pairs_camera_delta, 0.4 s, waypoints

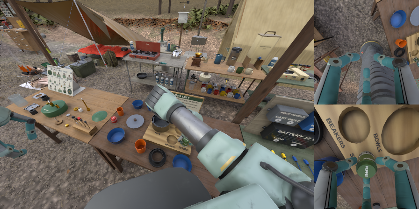R 200 253 733, 0 74 67, 94 -23 26, 51, tips 0 -34 146, 29 16 146, -29 17 146. L -403 118 307, 0 74 67, 26 -65 72, 40, tips 0 28 147, 24 -14 147, -24 -14 147. Base. Head -15 42. Camera 759, 0 -74 -67

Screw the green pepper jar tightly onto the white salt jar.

R: position x=+0 y=-1 z=-2 rotation rx=+0.0 ry=-13.9 rz=-12.5 grip=+3 thumb thumb_x=+0 thumb_y=+0 thumb_z=+0 index index_x=+0 index_y=+0 index_z=+0 middle middle_x=-1 middle_y=+0 middle_z=+0 | L: position x=+0 y=+0 z=+0 grip=+1 thumb thumb_x=+0 thumb_y=+0 thumb_z=+0 index index_x=+0 index_y=-1 index_z=+1 middle middle_x=+0 middle_y=+0 middle_z=+0 | base forward=+0 left=+0 turn_left=+0.0
